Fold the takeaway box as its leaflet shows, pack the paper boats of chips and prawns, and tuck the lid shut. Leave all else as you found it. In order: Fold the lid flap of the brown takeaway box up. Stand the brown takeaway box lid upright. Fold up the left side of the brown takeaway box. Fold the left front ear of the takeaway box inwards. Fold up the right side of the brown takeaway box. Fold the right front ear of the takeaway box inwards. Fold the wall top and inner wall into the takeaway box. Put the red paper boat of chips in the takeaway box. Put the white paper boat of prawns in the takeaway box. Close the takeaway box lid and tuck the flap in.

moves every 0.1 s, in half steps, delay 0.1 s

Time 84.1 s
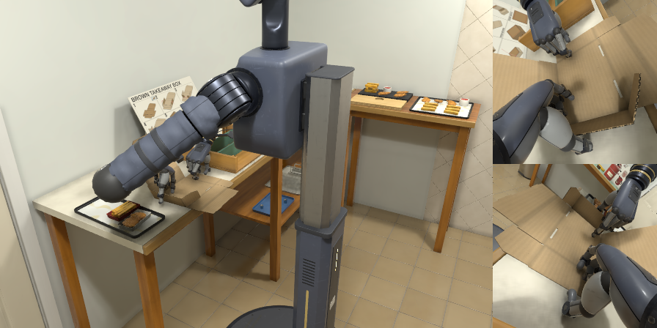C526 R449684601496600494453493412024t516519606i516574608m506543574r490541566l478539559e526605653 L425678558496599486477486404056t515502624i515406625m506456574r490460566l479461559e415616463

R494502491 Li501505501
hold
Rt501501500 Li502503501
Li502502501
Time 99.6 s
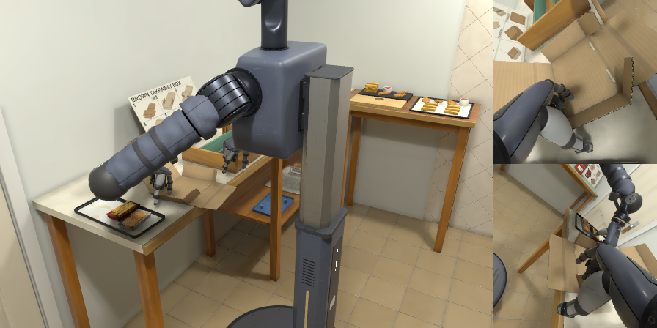C526 R485667582478598496432482429052t515501624i515592625m506543574r490540566l479539560e562596654 L422678556495599486473485405057t515503625i515405625m506457575r490460566l479461559e414614462

R545582506514472534500i500496500 L500512494
R521580502517474534500t500514500i501486500m500500498r500500498l500500499 Li502504501
R504578499518476533500t500504500i500495500m500501500r500500499l501500500
R487560501517484526500t500499500i500502500m500500501
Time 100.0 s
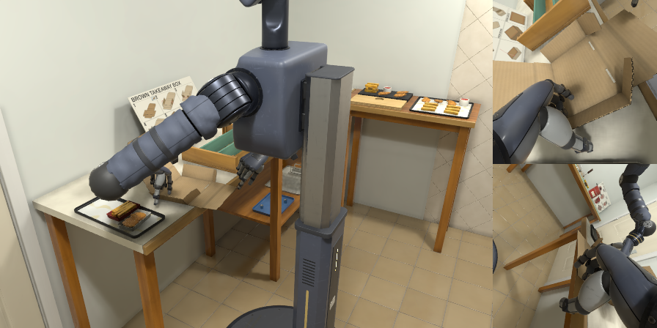C526 R492684583454589500454476415036t515511624i515581625m506543573r490540565l479539559e573600649 L422678556495599486473485405057t515503625i515405625m506457575r490460566l479461559e414614462

R477538508513490516500r500500501l500500501
R476508510 Li501503501
R482482507500498503500
R489466506
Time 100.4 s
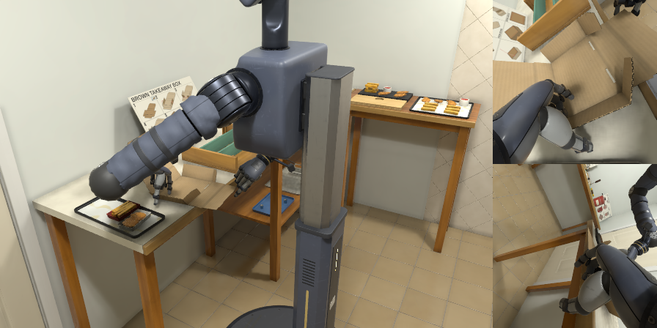C526 R488689584445583502462478410043t515507624i515586625m506543574r490540566l479539560e573608645 L422678556495599486473485405057t515503625i515405625m506457575r490460566l479461559e414614462

R493458504
R486452505499500501500i500501500
R480448508496498501500
R473450512 Li502503501
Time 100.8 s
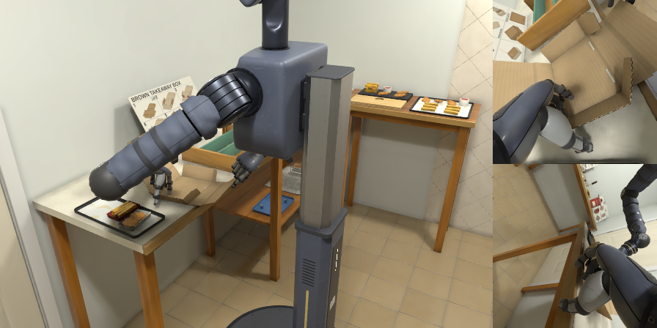C526 R486680585444583501463476410043t515507624i515586625m506543574r490540566l479539560e572602649 L422678556495599486473485405057t515503625i515404625m506457575r490460566l479461559e414614462

R466452514
R462458515499498501500
R459464518497496503500
R455474519498484513500i499500501
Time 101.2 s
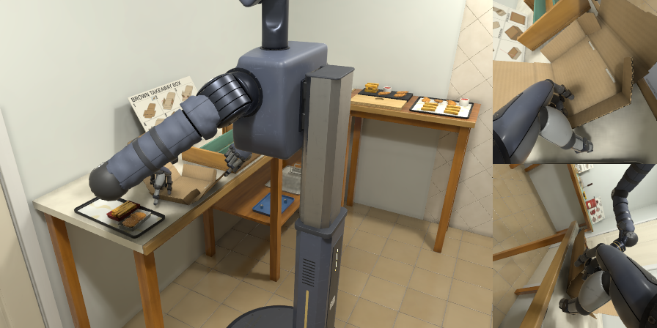C526 R479670588443582499465475410043t515507624i516587625m506543574r490540566l479539560e565594654 L421678556495599486473485405057t515503625i515404626m506457575r490460566l479461559e414614462

R453484521501468524500e465490512
R454492522504462533500e476510504
R459498521505466537500e482522498
R469500514503478528500i499500499e489522497
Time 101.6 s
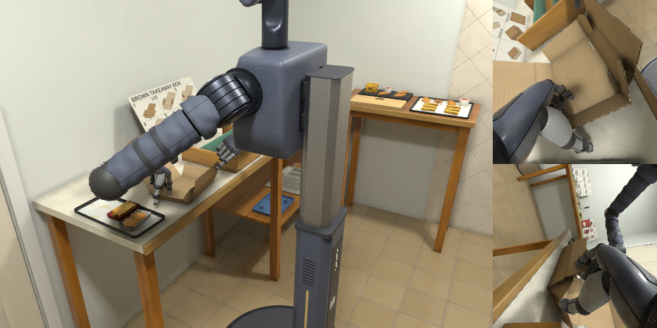C526 R469666592430570485492472404044t515507624i515587626m506543574r490540566l479539560e558592657 L421678556495599486473485405057t515503625i515405626m506457575r490460566l479461559e414614462

R482500507501490516500 Li501502500
R491500503501496507500
hold
R497500500
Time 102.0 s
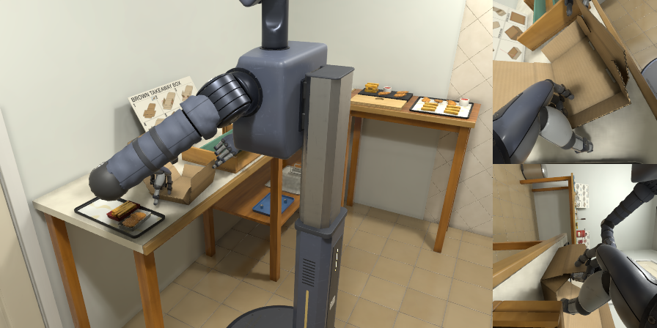C526 R465666593424562480503473404044t515507624i515587625m506543574r490540566l479539560e556595656 L421678556495599486473485405057t515503625i515404625m506457575r490460566l479461559e414614462

Ri500499500
hold
hold
R493514499483510497500 L506512497493484501500t500495499i500509500
R487524496469516497500 L513512499493470501500t500490499i500513500
